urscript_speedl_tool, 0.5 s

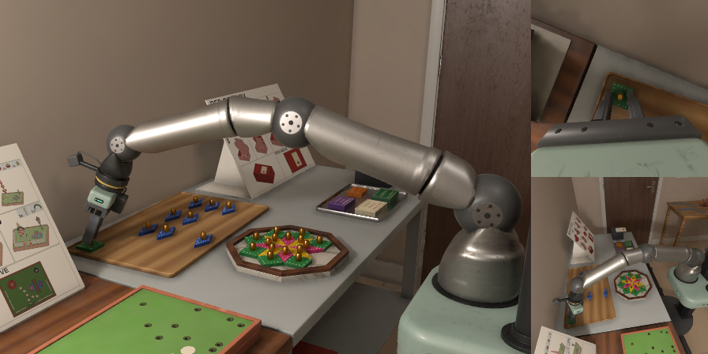R -374 490 1207, -39 92 1, 2 0 100, 26. Camera 526, 0 28 96, 100 -1 0

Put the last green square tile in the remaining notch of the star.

speedl(in_tool([-0.005, 0.000, 0.011, 0.00, 0.00, 0.00]), a=5)
rq_move(255)
